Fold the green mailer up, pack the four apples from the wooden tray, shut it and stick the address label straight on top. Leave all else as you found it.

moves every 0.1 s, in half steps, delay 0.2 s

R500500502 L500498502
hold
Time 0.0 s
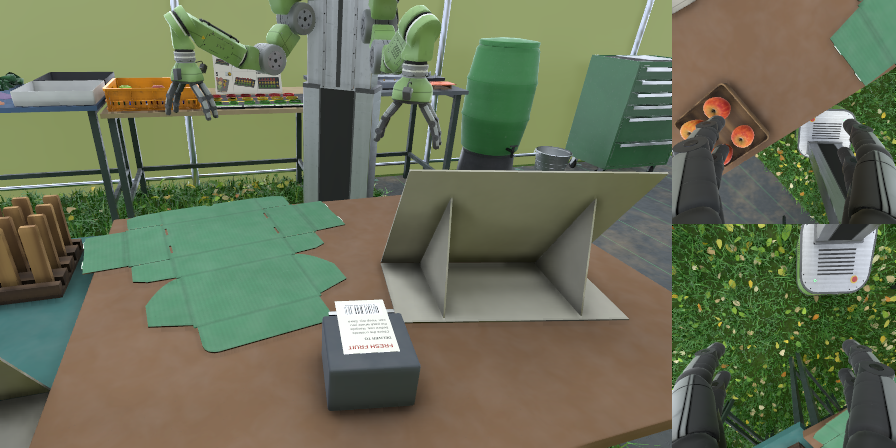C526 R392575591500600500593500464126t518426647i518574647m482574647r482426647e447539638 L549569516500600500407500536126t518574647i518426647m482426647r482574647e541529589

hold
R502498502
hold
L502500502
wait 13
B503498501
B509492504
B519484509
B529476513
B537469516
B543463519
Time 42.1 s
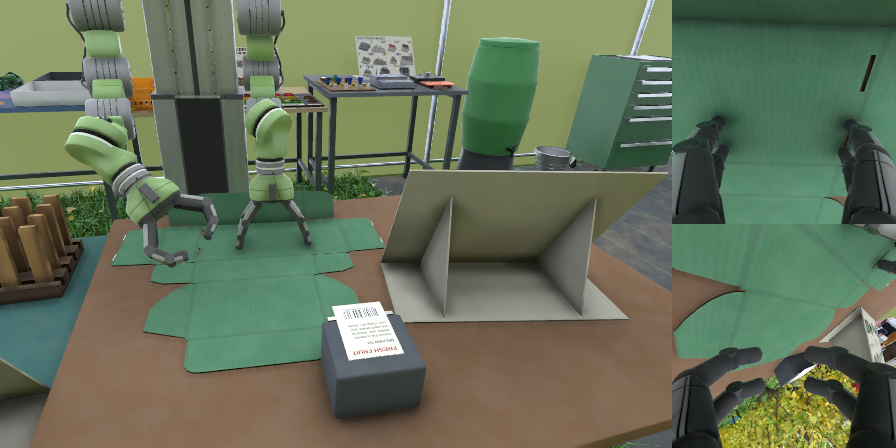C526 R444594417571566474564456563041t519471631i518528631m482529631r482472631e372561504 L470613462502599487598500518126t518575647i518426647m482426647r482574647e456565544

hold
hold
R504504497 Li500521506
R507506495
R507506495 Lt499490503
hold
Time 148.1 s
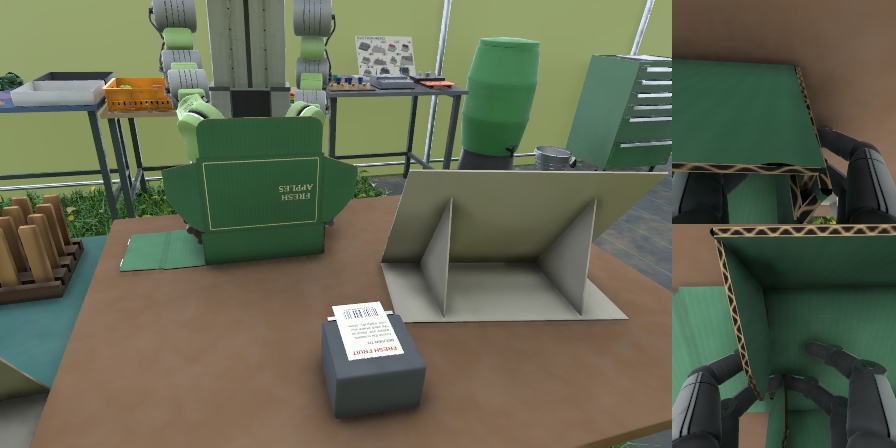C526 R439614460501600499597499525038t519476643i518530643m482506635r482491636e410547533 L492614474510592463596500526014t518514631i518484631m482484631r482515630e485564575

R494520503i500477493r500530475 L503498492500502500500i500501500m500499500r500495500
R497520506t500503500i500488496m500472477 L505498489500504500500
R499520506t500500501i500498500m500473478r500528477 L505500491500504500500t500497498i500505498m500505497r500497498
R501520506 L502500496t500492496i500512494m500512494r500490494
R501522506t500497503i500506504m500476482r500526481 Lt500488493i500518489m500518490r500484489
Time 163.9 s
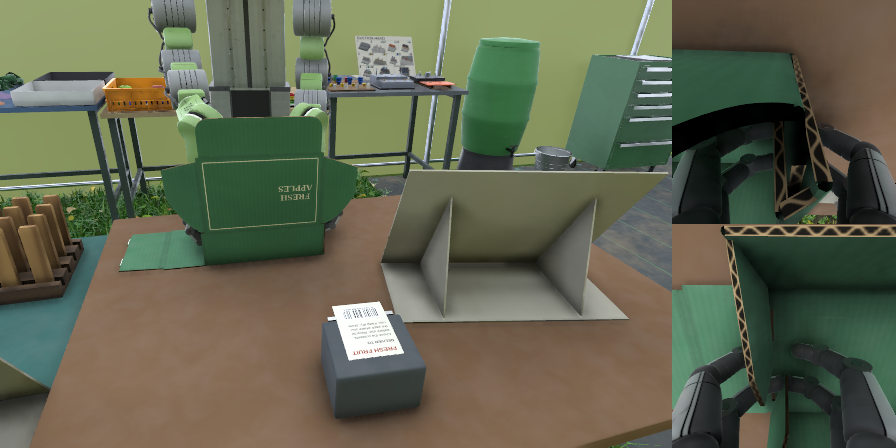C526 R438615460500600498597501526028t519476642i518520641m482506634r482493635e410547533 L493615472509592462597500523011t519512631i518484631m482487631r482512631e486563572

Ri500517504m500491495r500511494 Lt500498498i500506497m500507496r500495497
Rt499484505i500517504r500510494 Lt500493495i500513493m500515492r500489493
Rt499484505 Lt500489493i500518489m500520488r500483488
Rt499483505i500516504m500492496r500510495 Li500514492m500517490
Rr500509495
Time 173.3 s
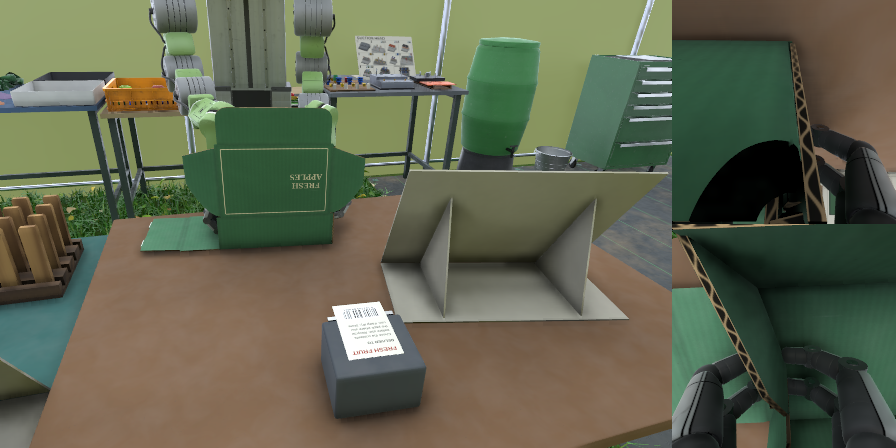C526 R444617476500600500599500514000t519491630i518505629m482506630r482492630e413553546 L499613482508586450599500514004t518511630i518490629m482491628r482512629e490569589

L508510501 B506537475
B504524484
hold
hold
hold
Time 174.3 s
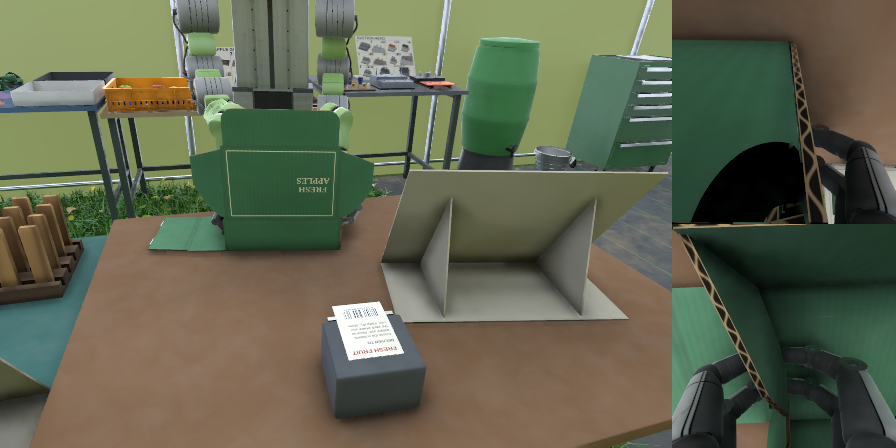C526 R450617474500600500600500507000t519491630i518504629m482506630r482492630e422553547 L505613476504586449600500507004t518511630i518490629m482490628r482512629e502569585

hold
R498506502t500507496i500490494m500488492r500513492 L498498502500500500500
R500512502t500503499i500496498m500495498r500506498
R500510502t500499500i500500501m500500501r500500501
Rt500499500i500501500m500501500r500499500
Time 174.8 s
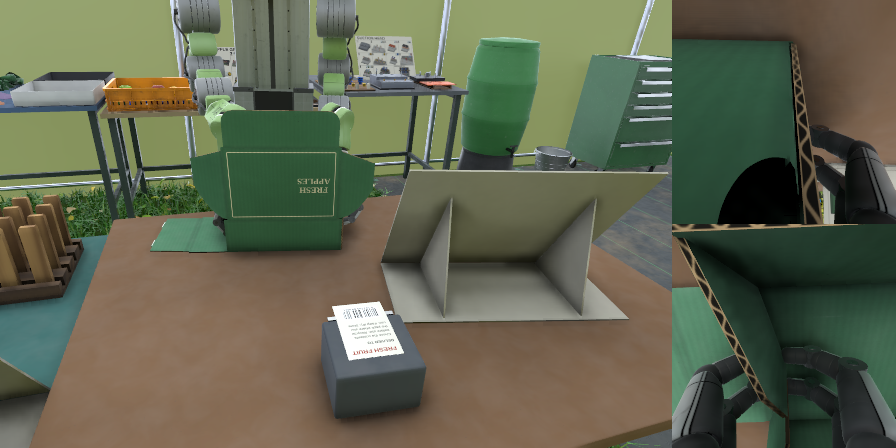C526 R450618474500600500600500507000t519490630i518505629m482506630r482492630e423553547 L506613476504585448600500508004t518511630i518490629m482490629r482511629e502569585

Rt500498500i500502500m500501500r500498500
Rt500498500i500502500m500502500r500498500
Rt500495500i500506500m500506500r500495500
Rt500494501i500509501m500508501r500494501
Ri500511501m500509501r500493501
Rt500495502i500510502m500508502r500494502
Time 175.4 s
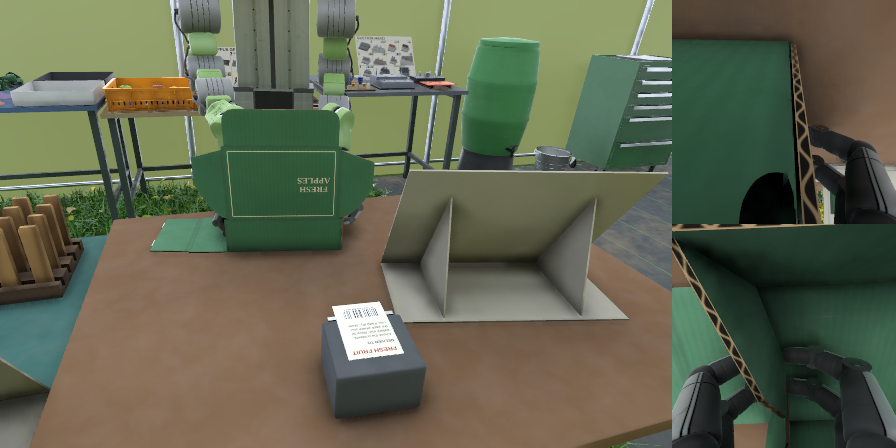C526 R450618474500600499600500507007t519486629i518509629m482510629r482488629e423553546 L506613476504585448600500508004t518511630i518490629m482490629r482511629e502569585

R496512503t499496502i500508502m500507502r500495502
R496516503t499497502
R498518504t500500502i500503502m500503502r500498502
R498520504t500504501i500498500m500497500r500502500 Li500513490r500486494
Rt500507499i500493498m500492497r500507497
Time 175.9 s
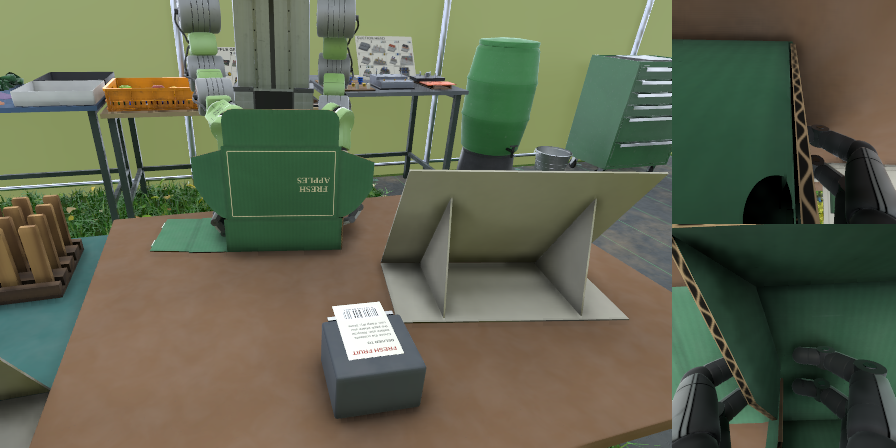C526 R450618474500600499600500508017t518483629i518516629m482516629r482485629e423553546 L506613476504585448600500508004t518511630i518490629m482490629r482511629e502569585

Rt500510497i500487495m500487494r500512494
Rt500508497i500488495m500488494r500512494
Rt500505500i500493498m500494498r500507498
Rt500501503i500500502m500498501r500502501
R497516506t500498504i500503504m500502503r500499503
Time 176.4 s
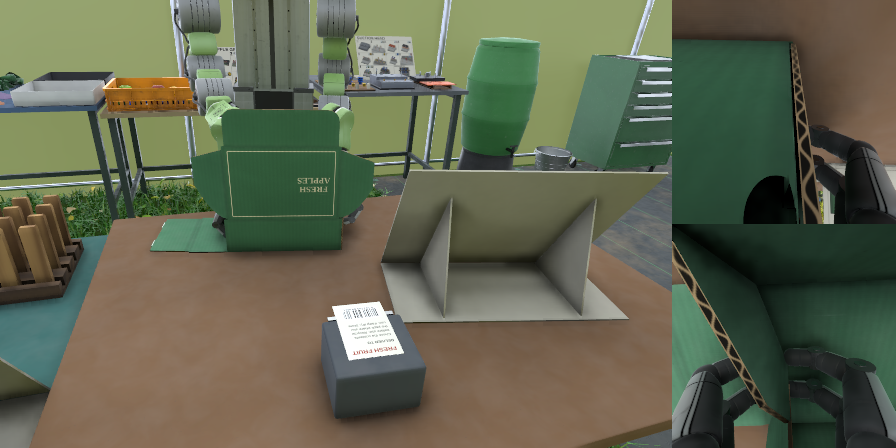C526 R450619474500600499600500508000t518492626i518507625m482508626r482492626e423553546 L506613476504585448600500508004t518511630i518490629m482490629r482511630e502569585

R495518505i500504503r500498502 L496500499 B499501500
R490518503t500497503i500505503m500503502r500497502 L490500497 B499504500
R484518500t500496503i500505503m500504502r500496502 L485500494 B498507500
R478518497m500504503r500496503 L479500491 B497509500
R474518495t500496504i500505504m500504503r500496503 L475500489 B495511500
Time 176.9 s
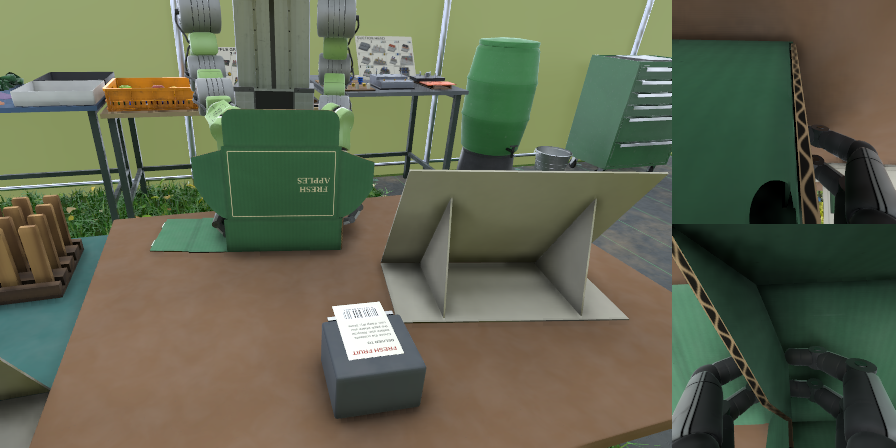C526 R450619474500600499600500507002t518491626i518509626m482509627r482491627e424553546 L505613476504585448600500508004t518511630i518490629m482490629r482511630e504569585

R470518494t500496504i500506504m500504503 L471500488 B495513500
R469518494r500496503 L469500488 B495514500
R469520494 L469500488 B495514500
R470520494m500504503r500496503 L471500488 B494513500
R472520494 L473500489t501490492i500513489m500512495 B495512500
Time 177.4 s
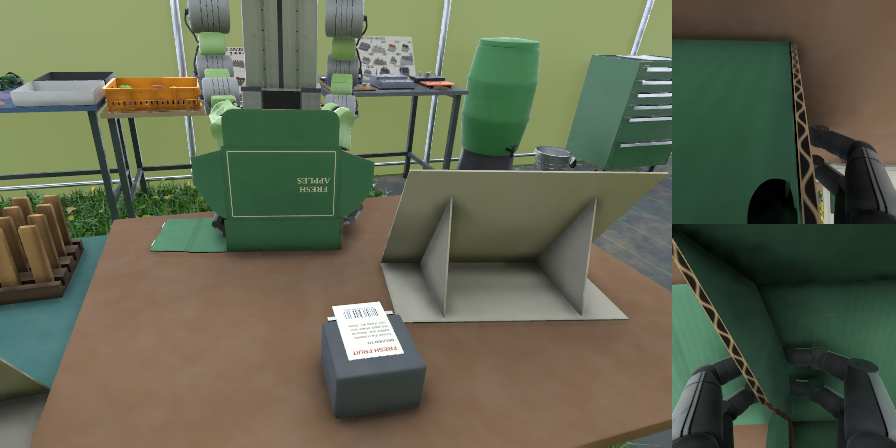C526 R450619474500600499600500508003t518491627i518510627m482510627r482491627e427553548 L505613476504585448600500508004t518511630i518490629m482490629r482511630e508569585

R476520497 L477500491 B496510500
R480520499 L483500494 B497508500
R486520502m500505503r500496503 L486500496 B498505500
L492500499
R493522507
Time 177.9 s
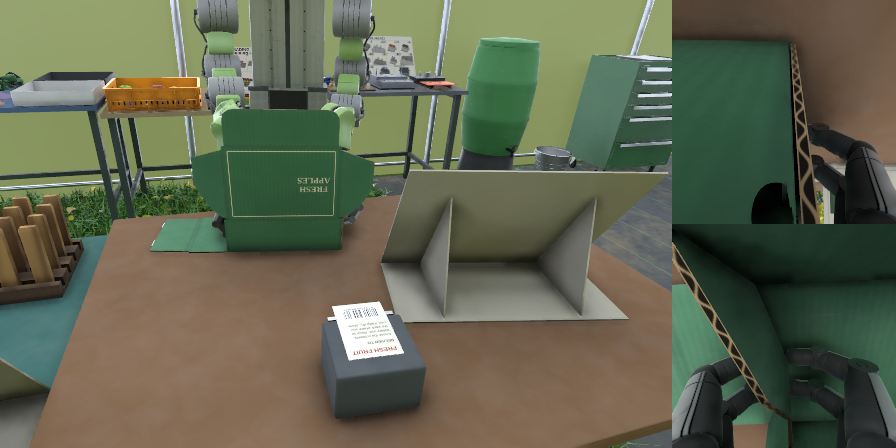C526 R450619474500600499600500507003t518491627i518510627m482510627r482490627e430553548 L506613476504585448600500508004t519511630i518490629m482490629r482511630e512568585

R495524507
Rt500497504i500504504m500503503r500497503
hold
hold
L500500502498500500500t500495496i500507495m500506498r500493497
L499500504t500500501i500501500m500501500r500499500
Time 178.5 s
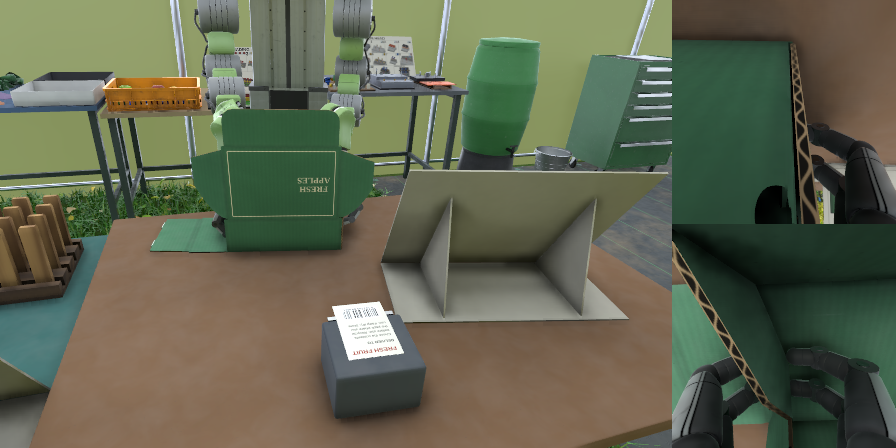C526 R450619474500600499600500508003t518491627i518510627m482510627r482490627e430553549 L505613476504585448600500508004t519511630i518490629m482491629r482511630e512568585

L501500508498498500500t500501500i500499500m500499500r500501500
L501498510498498500500t500502500i500498500m500498500r500502500
L500492512t500502499i500498499m500498499r500502499
L501478510504500499500t500503499i500498499m500498499r500503499
L501450508514498502500t500508500i500491500m500491500r500508500
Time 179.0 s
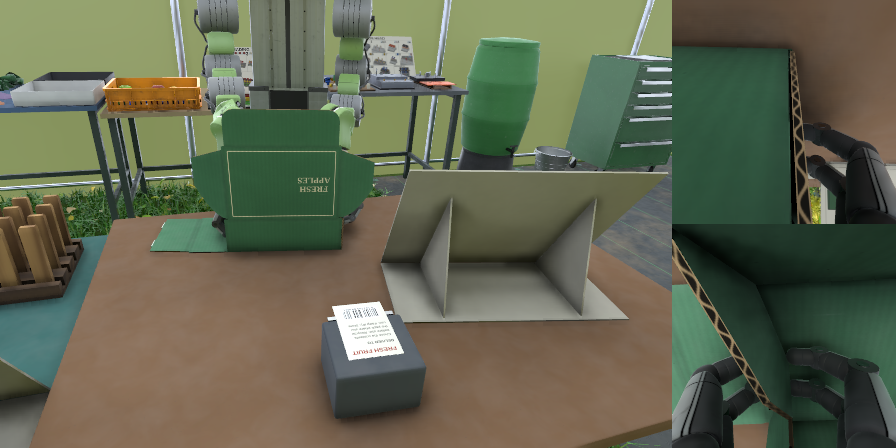C526 R450619474500600499600500508003t518491627i518510627m482510627r482490627e430553548 L506612478504584446600500508009t519513630i518488629m482488630r482513630e512569588

L499424506522496503500t500513500i500483501m500483500r500513501
L502398502527494507500t499517501i500480503m500480501r500517502
L510386499529490512500t499516506i500481510m500481509r500519509
L541402497528482520500t500514512i500485513m500485513r500516512
L575430499523474525500t500510511i500491510
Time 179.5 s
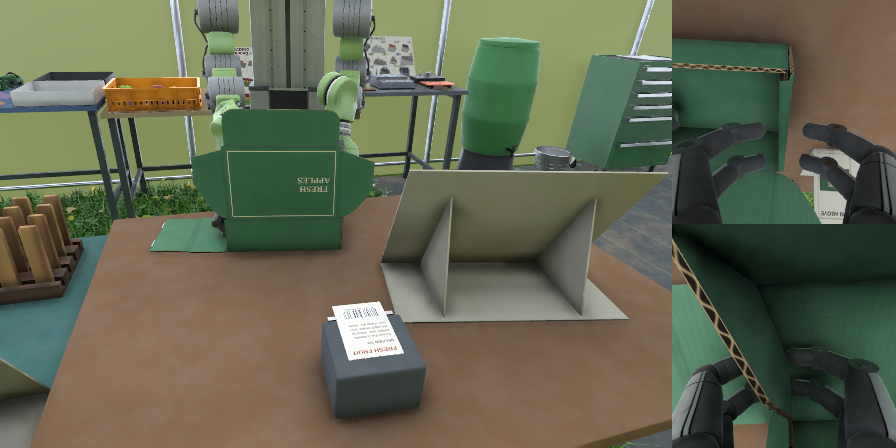C526 R450619474500600499600500508003t518491627i518510627m482510627r482490627e430553548 L506592480502592461599504513047t518531632i518468633m482468632r482530633e512557577

L607464499518468531500
L626484496514466532500t500504503i500500501m500500501r500501501
L624498475511472526500t500501500
L607500449506478519500t500500499
L575502419503488510500
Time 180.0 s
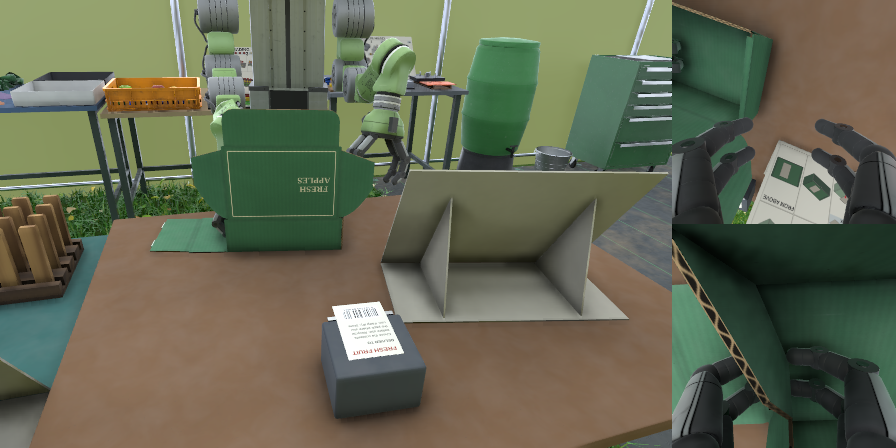C526 R450619474500600499600500508003t518491627i518510627m482510627r482490627e430553548 L535582477485595475588525541067t518542643i518459643m482459643r482541642e525545566

L543504397
L516504387
L498502391
L480500407
L463500427
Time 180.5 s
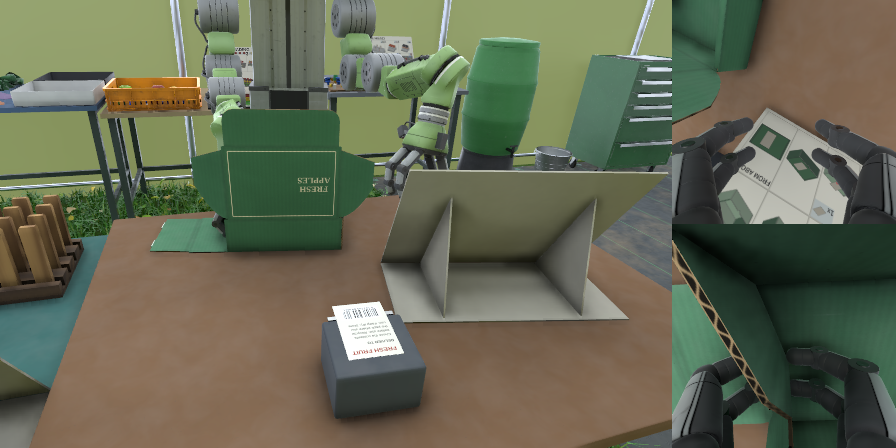C526 R450619474500600499600500508003t518491627i518510627m482510627r482490627e430553549 L544584454481595476585528545066t518541642i518459643m482459643r482541642e534532543

L447502455
L438500480
L436502508
L448500532498498498500
L474502563498494498500
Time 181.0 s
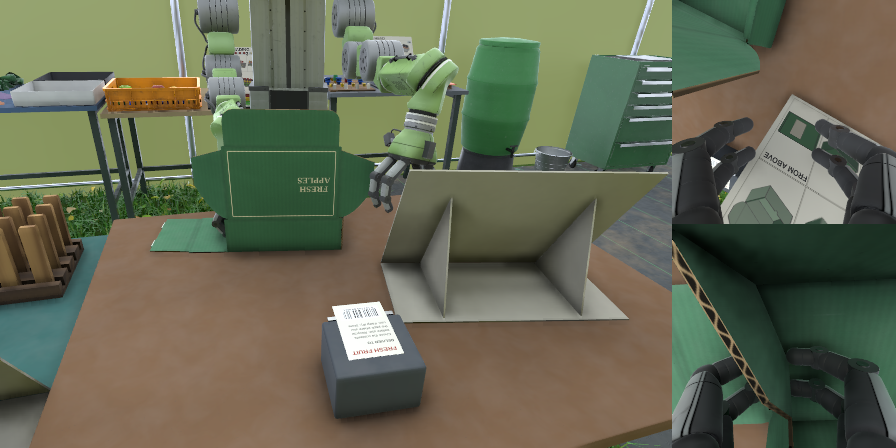C526 R450619474500600499600500508003t518491627i518510627m482510627r482490627e430553549 L532583445482595475585528544066t518541642i518459643m482459643r482541642e528528536

L501502587496490498500e489568587
Re500508500 L513502600496488498500e494582594
L507502600497486494500
L490504594498484484500
L467502570501488476500
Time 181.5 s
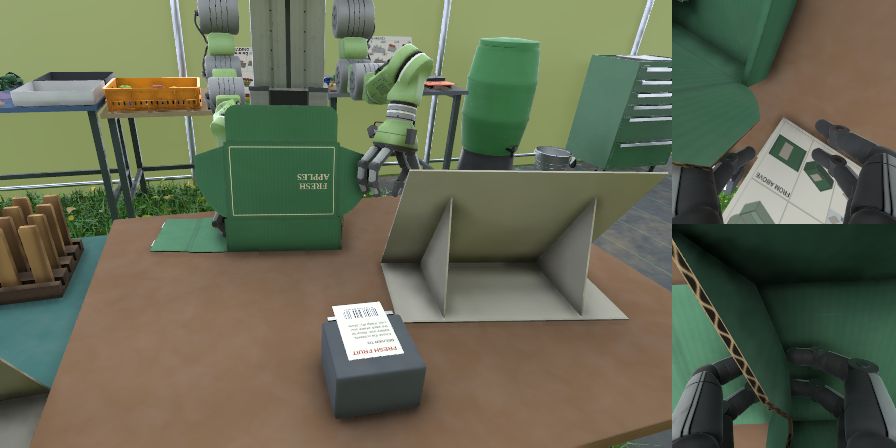C526 R450619474500600499600500508003t518491627i518510627m482510627r482490627e430553549 L531583466488594469581527551066t518541642i518459643m482459643r482541642e524545558

L446496542506498472500
L433488508512510471500
L424482482514522471500
L427484469513530479500
L438490464505532489500
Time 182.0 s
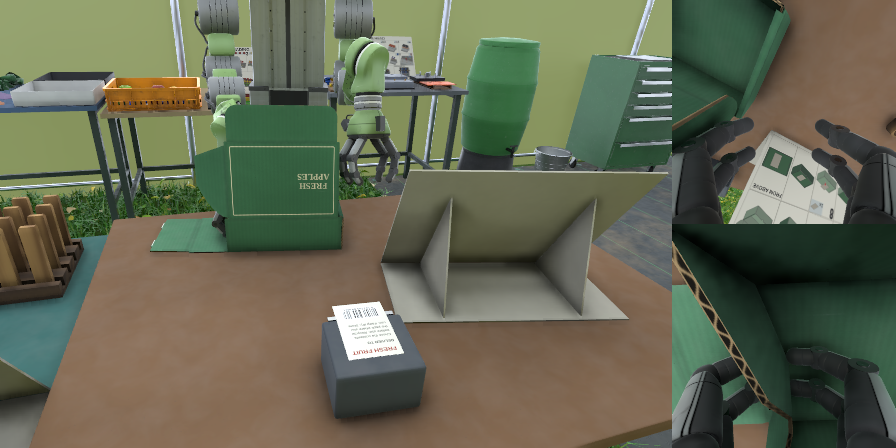C526 R450619474500600499600500508003t518491627i518510627m482510627r482490627e430553548 L519581475510596473586505551065t518541642i518460643m482459643r482541642e514547564

L450496465502528496500m500499500
L458500466500524500500
L464502469500520500500m500496500
L471504472498514500500
L479506473500510500500m500495500
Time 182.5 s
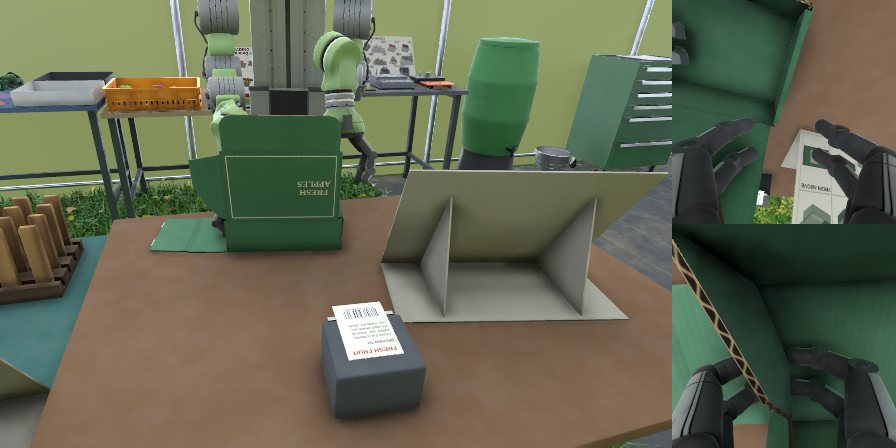C526 R450619473500600499600500507003t518491627i518510627m482510627r482490627e430553549 L506580466508596474596500528066t518541642i518459643m482461642r482541642e509543556

L485506474502506500500
L489504491502504502500m500495500
L493504521
L496502532500500500500
L497500520m500497501
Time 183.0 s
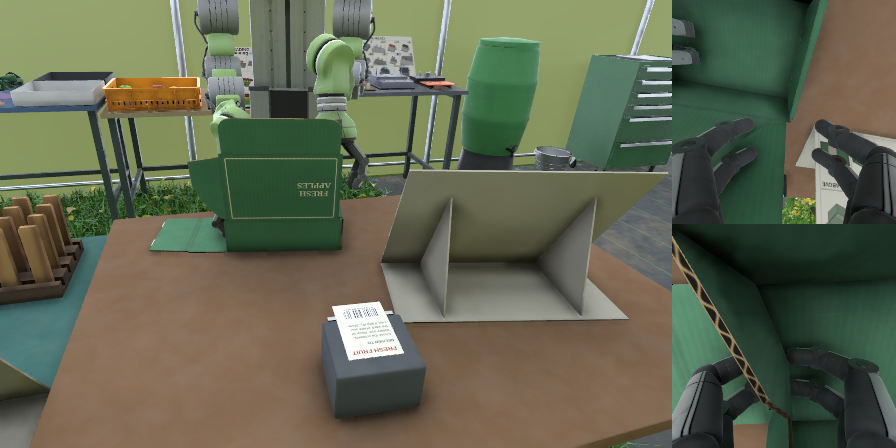C526 R450619473500600499600500507003t518491627i518510627m482510627r482490627e430553549 L503581464506597474597501524066t518541642i518459643m482459642r482541642e508542553

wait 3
Lm500501500
hold
L502502498m500502500
hold
Lm500502500
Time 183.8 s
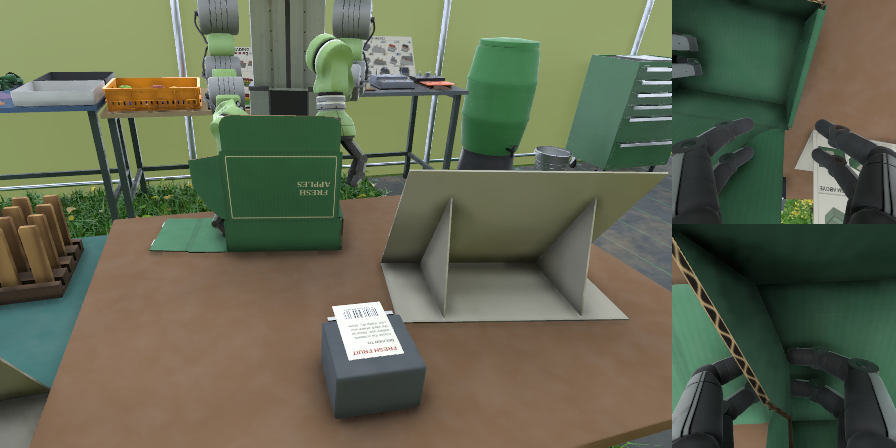C526 R450619473500600499600500507003t518491627i518510627m482510627r482490627e430553549 L503581466506596474597500524066t518541642i518459643m482457643r482541642e508543555

hold
hold
R496508503t500495504i500505504m500504503r500495503 L483498552500504500500m500501499
R494490499500500500500t500489505i500510504m500510503r500490503 L469500599500510500500
R494460501496498499500t500484504i500516503m500516503r500484503 L455516597502514500500
R495430507494498499500t500484501i500515501m500515501r500485501 L450536560506516501500
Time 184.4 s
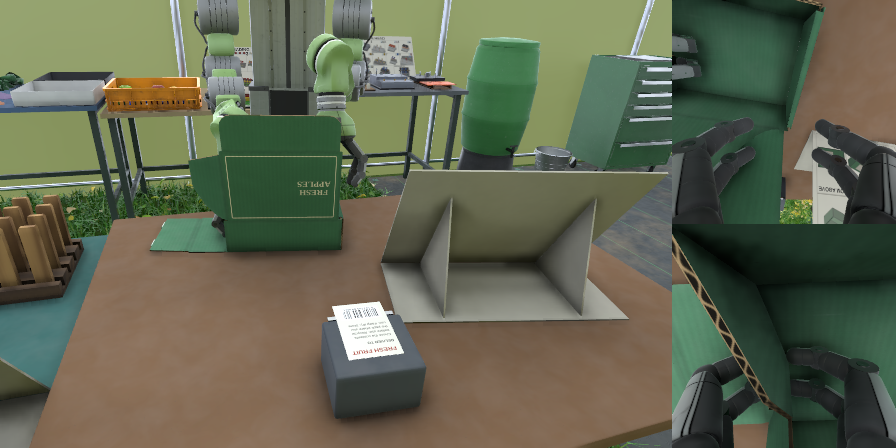C526 R450618473500600499600500507006t518489628i518512628m482512629r482489629e430552549 L501581473506596474598500522066t518541642i518459643m482459643r482541642e508546565

R495404507490498499500t500490500 L450568510508514501500
R495392507488498497500 L456594468510512501500
R495384507485498494500 L468608448508508501500
R495392507485498494500 L482606449
R497430508t500500499 L492588469
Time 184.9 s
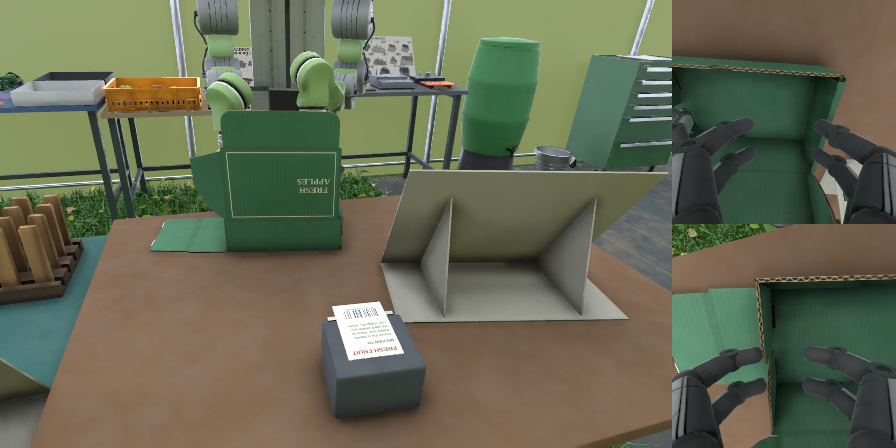C526 R449594474503599489600498509041t518471631i518528631m482528631r482472631e428547555 L489600477502598480599500510066t518541642i518459643m482459642r482541642e504552564

R499470508498500498500 L498566488
L500538498
hold
Lm500500501
L502510500500502500500i500499501
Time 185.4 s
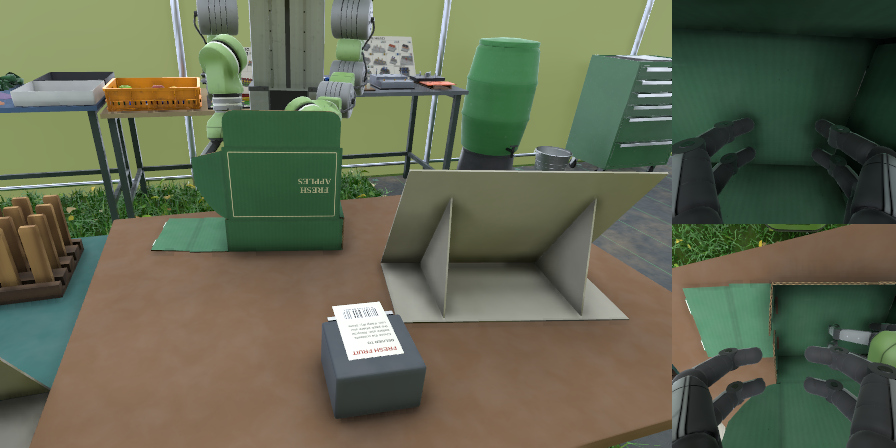C526 R448584475505599484599496510041t518472630i518528631m482528631r482472631e427544557 L487613472502598480600500510065t518541642i518460642m482459642r482541642e504555560

hold
R500500500 Lt500500501
L502512502
L502516502
L502520502i500498502
L504524502
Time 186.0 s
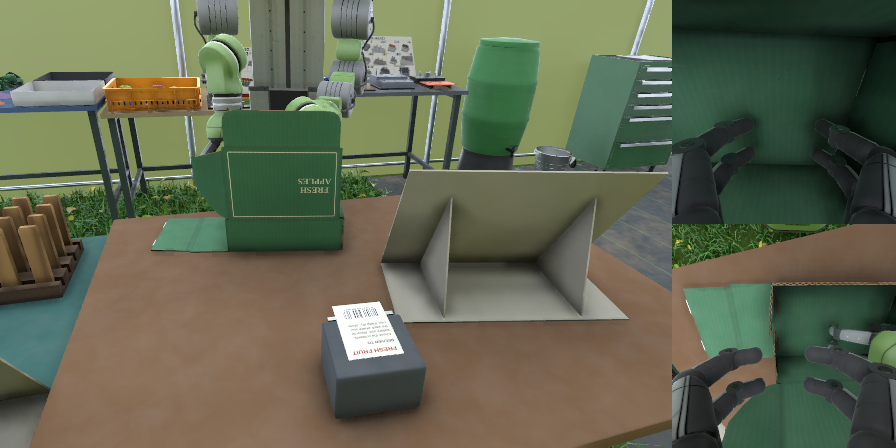C526 R448585475505599485599496510041t518472630i518528631m482528631r482472631e427544556 L487613472502598480600500509065t519541642i518460642m482459643r482541642e504555560

L504526502
Lt499500501
hold
hold
R483486504498478500500 L502528502
R471472508498456500500
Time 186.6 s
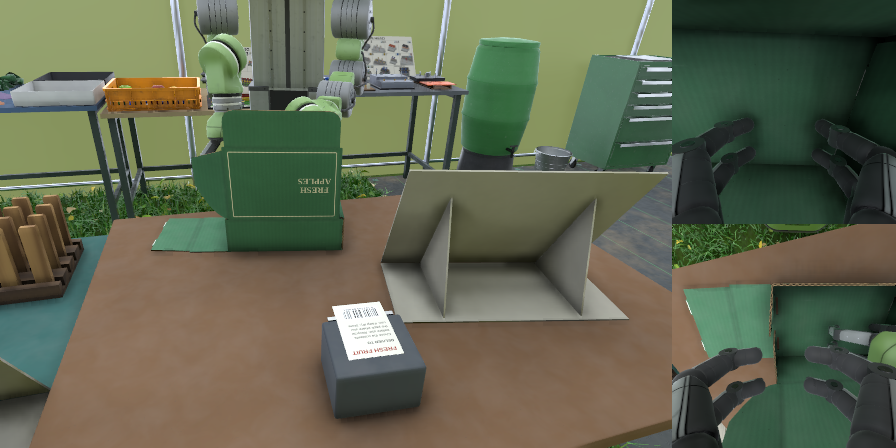C526 R448585475505599485599496510041t518472630i518528631m482528631r482472631e427544556 L487613472502598480600500509065t518541642i518460642m482459643r482541642e504555559

R483472506498448502500 Lt500500502i500497503
R510482499498452504500
R541492495498458504500 L504528502
R556500491498464504500
R543508481499478504500 Li500496502
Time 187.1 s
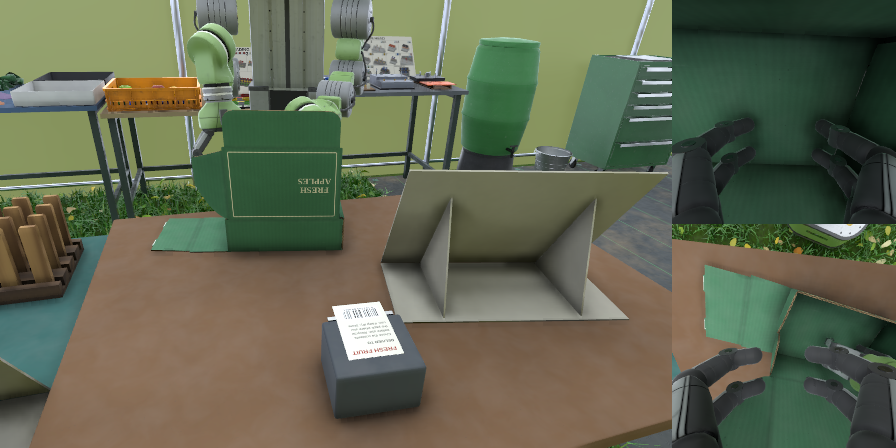C526 R446579476510598485589498545041t518472630i518528631m482528631r482472631e426544556 L487613472502598480600500509065t519541643i518460642m482459643r482541642e503555559

R514510471 Li500496502
R470508452 Li500496502
R436506433 Lt499501501
R443506410
R470510405
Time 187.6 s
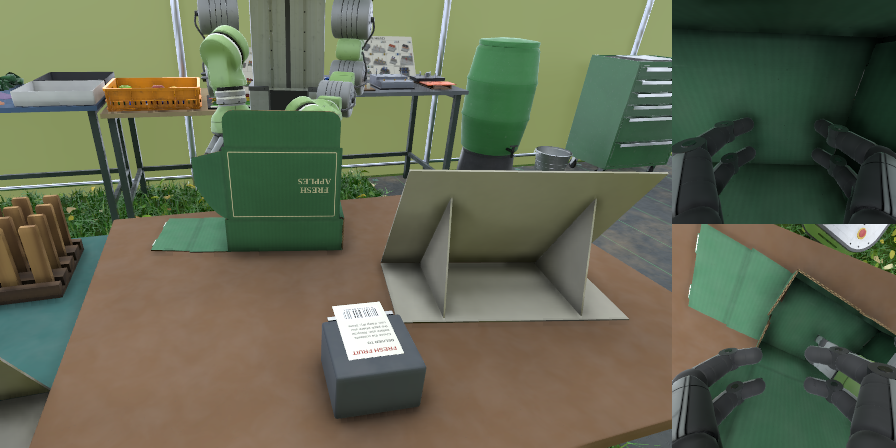C526 R447581467510599486582500557041t518472630i518529631m482528631r482472631e427541547 L487613472502598480600500509065t519540643i518459643m482459643r482541642e503555559

R492504471 Lt499501500
R498496550498502500500
R476496580500512498500 Li500495502
R446500562504522497500 L503526504t500501501
R417510536509530495500
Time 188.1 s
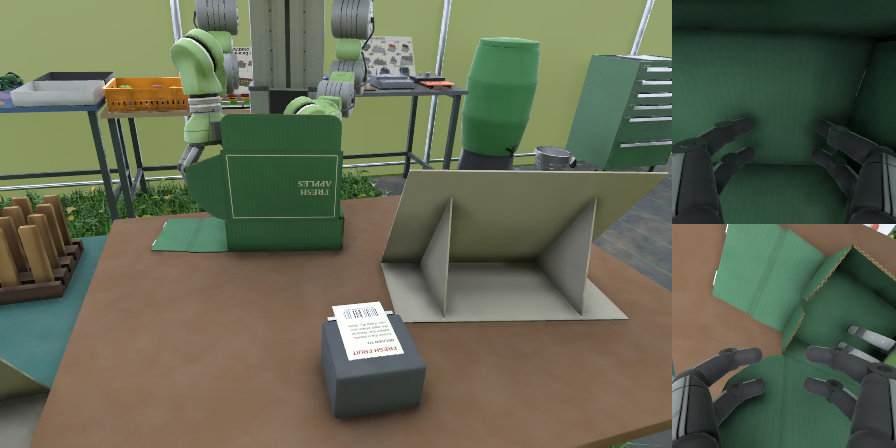C526 R442581465510598486584500554041t518472630i518529631m482528631r482472630e424541547 L487613472501598480600501509065t518541642i518459642m482459643r482541642e504555559

R401518520511536493500 L501528504i500495502
R400536511513542494500 L501530504
R410556507515542496500
R425574501514538498500
R440586498514532498500
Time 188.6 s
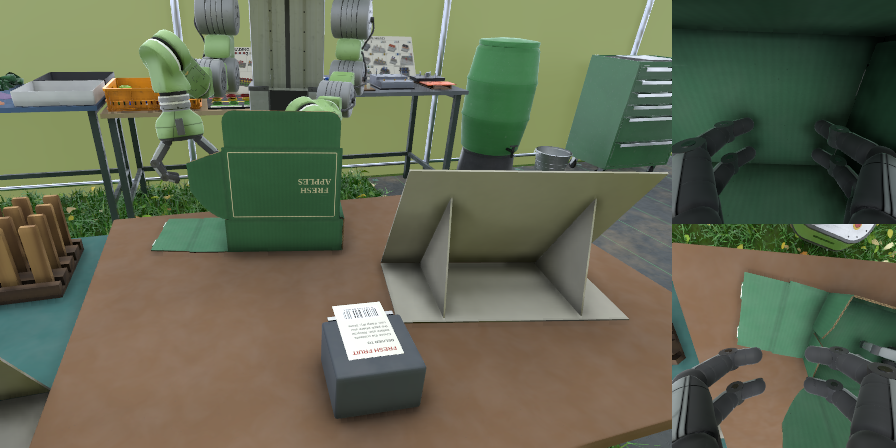C526 R420586471511599490596492528041t518472630i518529631m482528631r482472630e414544551 L487613472501598480600501509065t518541642i518459642m482459643r482541642e504555559

R458598497514520498500 Lt501501501
R474598497512508500500 Li500494502
R490564497506500501500
R498524500
Lt500501501
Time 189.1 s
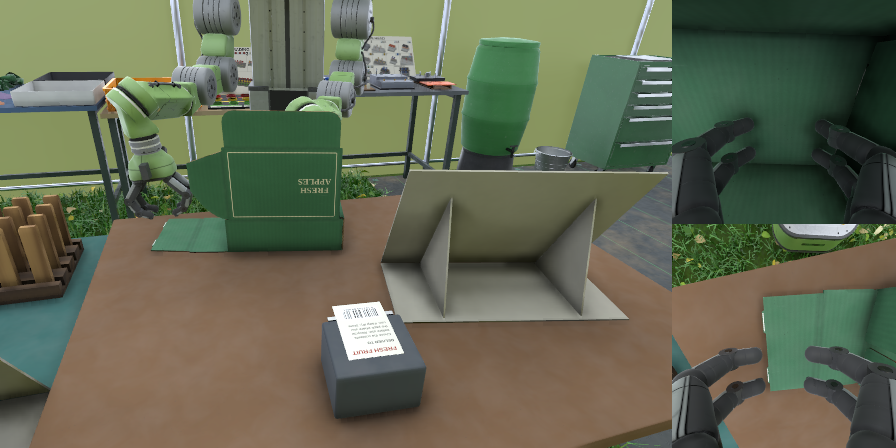C526 R408609471513599501599487507041t518472630i518529631m482528631r482472630e410549547 L487613472501598480600500508065t519541642i518460642m482459643r482541642e504555559

hold
hold
R502502498
R502512496 Li500493502
R501530494
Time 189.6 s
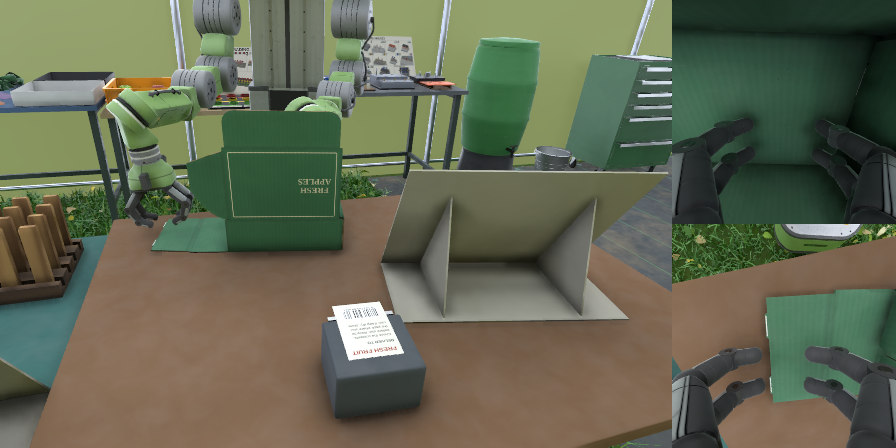C526 R408610471512599500599488508041t518472630i518529631m482528631r482472630e410549547 L487613472501598480600500508065t518541642i518459642m482459643r482541642e504555559

R502538496
R506536499 Lt500502502
R508524499500500500500
Li500493503
hold
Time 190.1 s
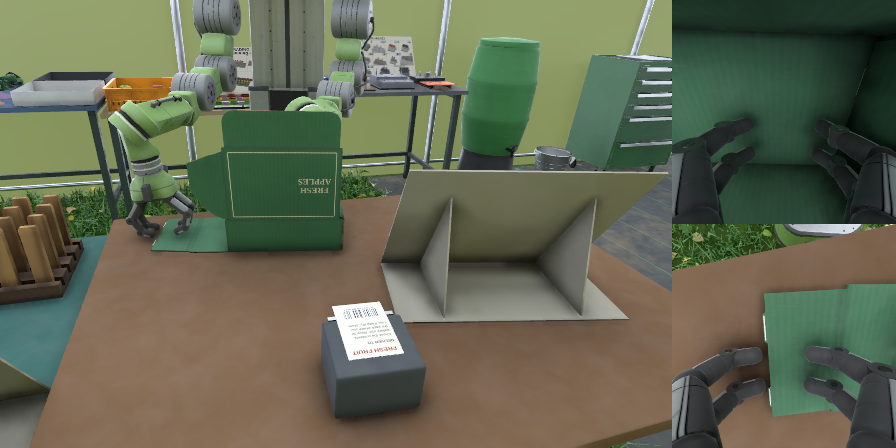C526 R409618471512599501599488508041t518472630i518529631m482528631r482472630e410552546 L487613472502598480600500508065t518541643i518459642m482459643r482541642e504555559

R502506500t500500501
Rr500499501 Lt500502501
R504506501 Li500492502
R508506501500500498500
R512506502501500496500
R512508502t500500501
R510506501503500492500 Li500491502
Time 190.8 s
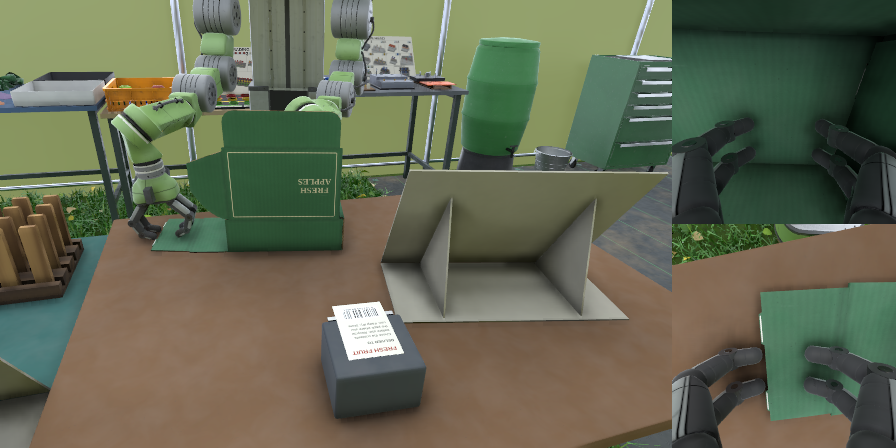C526 R410618471512599500599488508041t518471630i518529631m482528631r482471630e410552546 L487613472502598480600500508065t518541643i518460643m482459643r482541642e504555559

R508504501504500486500r500500501 Lt500502500
R506502501503500480500t500501501
R506502501503500478500
R508500501503500478500t500502501
R508500501503500478500r500502501
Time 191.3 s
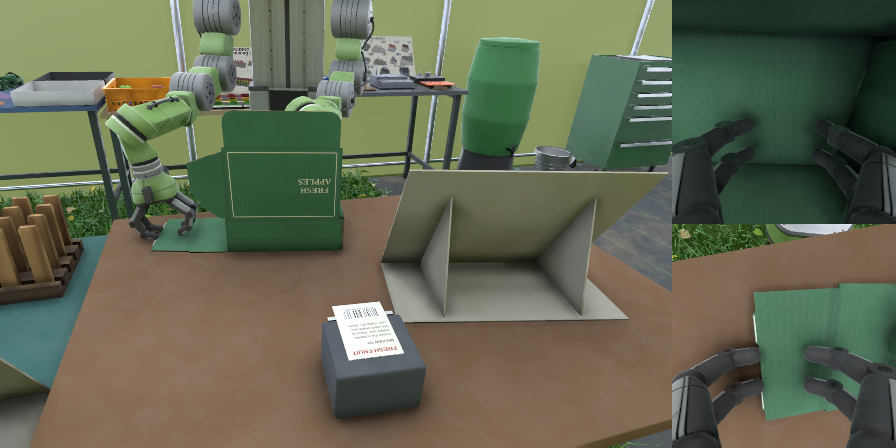C526 R411617471522598501597478508043t518470631i518529631m482528631r482470631e408550545 L487613472501598480600501508065t518541643i518460642m482459643r482541642e504555559

R508500501503500478500 Li500490502
R508502501503500478500t500501500i500498500m500498500r500501500
R510500501501500480500t500503498i500494498m500494498r500505498
R510498501500500484500
R512494502502500488500 Lt501502501i500489502
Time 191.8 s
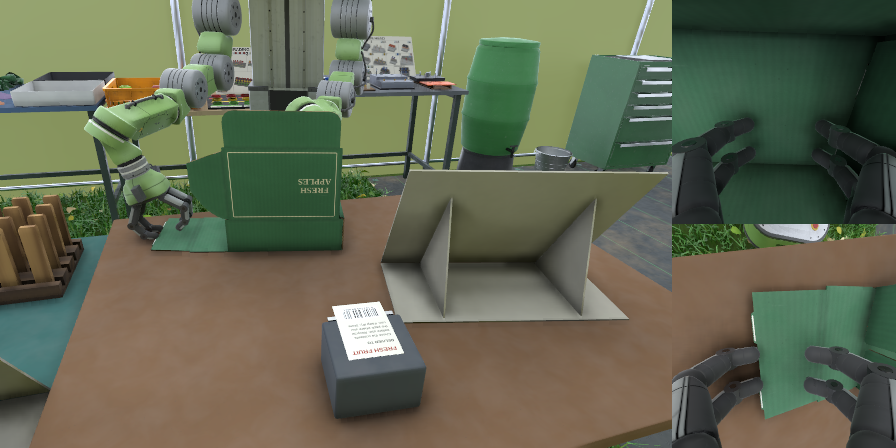C526 R411615471537593503592462507044t518468632i518528631m482528630r482469632e403548543 L487613472501598479600501508065t518541642i518460642m482459643r482541642e504555559

R514488502
R516478502
R520472503
R524470503 Li500488502
R530470504
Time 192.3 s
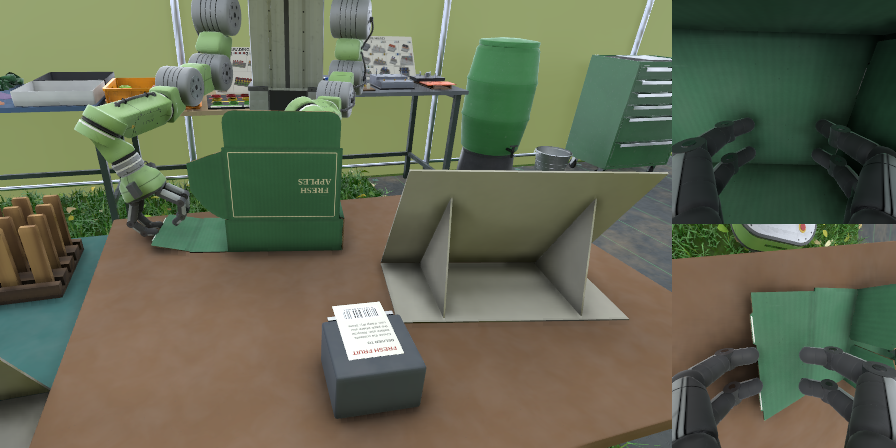C526 R412610471543590503590457507039t518468631i518523629m482523629r482469631e403546543 L487613472501598480600500508065t519541642i518460642m482459643r482541642e504555559

R534472502 Lt500501502i500488502
R538476503
R534484502i500499500m500499500
R524496503r500503500 Li500488502
R514506502t500500501i500501501m500501501r500500501 Lt500502501
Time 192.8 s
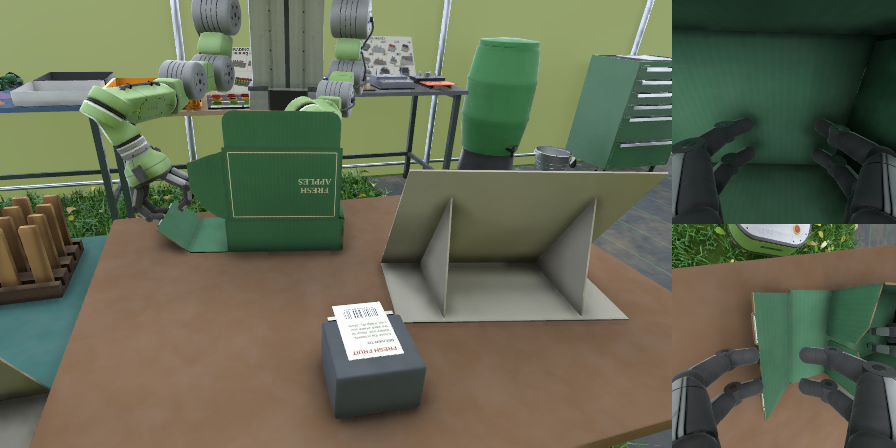C526 R417602471542591503590458507037t518470630i518523629m482523629r482471629e405543545 L487613472502598480600500508065t519541643i518459642m482459643r482541642e504555559

Ri500503501m500503501
Rt500498502r500498502 Lt500503501
Ri500503501m500503501
Rr500498502
Ri500501500r500499502
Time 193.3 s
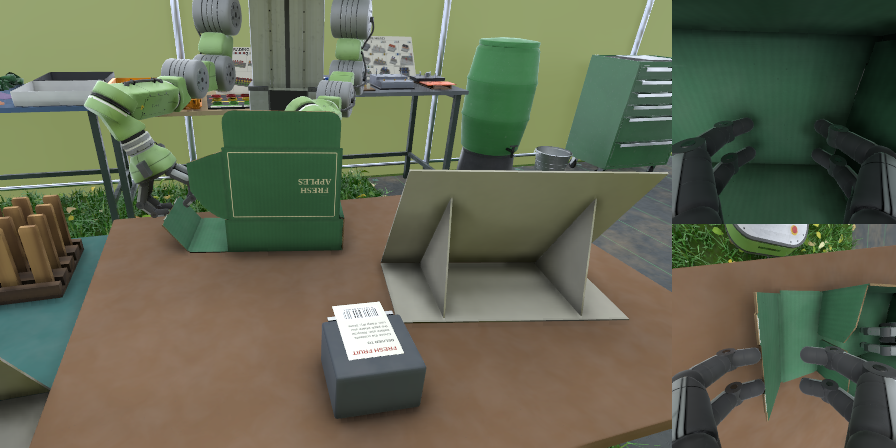C526 R418601471543590503590457507039t518470630i518525630m482524629r482471629e406542545 L488613472502598480600500508065t518540643i518459642m482459643r482541642e504555559

R498510500502500500500t500503500i500497499m500497499r500503501
R472512498501500508500 Li500488502
R452526496500500516500t500504499i500496499m500496499r500504500
R450550496497500522500t500505499i500495499m500495499r500505499 Lt500504501
R466568498497500524500t500500501i500505501m500505501r500499500
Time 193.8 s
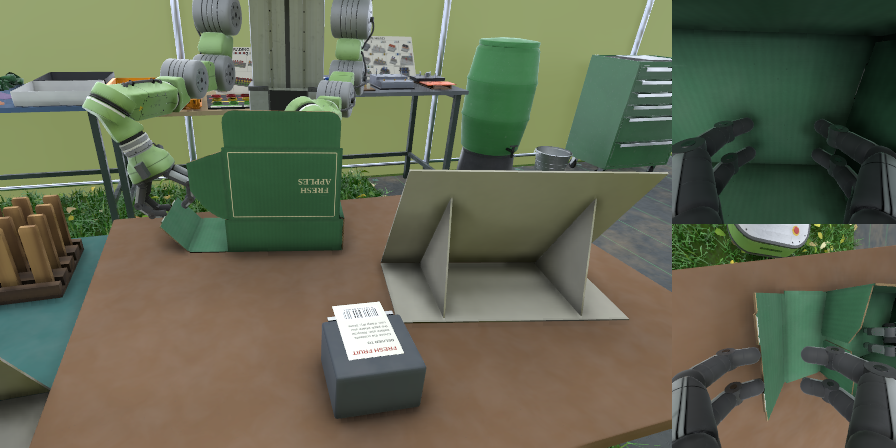C526 R414603471539592503592461507036t518471630i518523629m482523629r482472630e404543544 L488613472502598480600500508065t518540643i518459642m482459643r482541642e504555559

R492562499497500520500t500499501r500498501 Lt500504500
R512540500498500514500i500507502
R514518500m500504501
Lt500504501
hold
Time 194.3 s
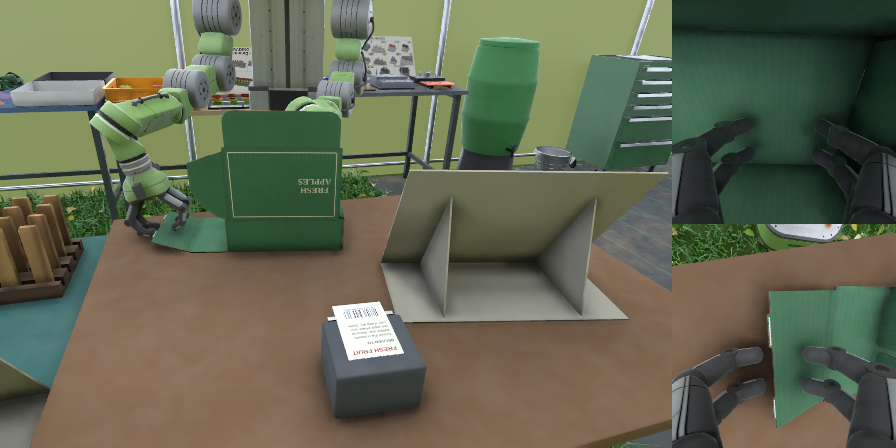C526 R409616471525597502597475508039t518472631i518527630m482527630r482472630e407549545 L487613472501598480600501508065t518541642i518459642m482459643r482541642e504555559

R504502501
R522502501 Li500487502
R540502503
R552500505501500496500
R552494505501500492500
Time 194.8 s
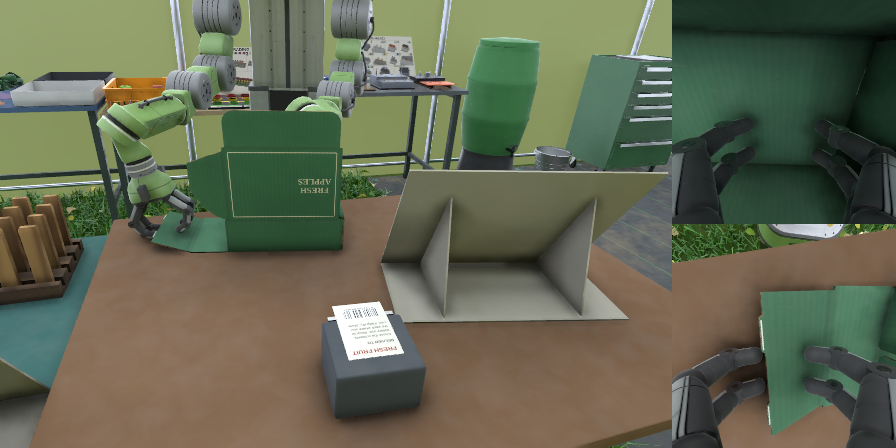C526 R414616471524597502597476508040t518472631i518528631m482529631r482472630e409550546 L487613472501598480600501508065t518541642i518459642m482459643r482541642e504555559

R544480504499500494500
R534464502496500498500
R532446502492500499500 Lt500504502
R534432502490500499500
R546426504488500498500
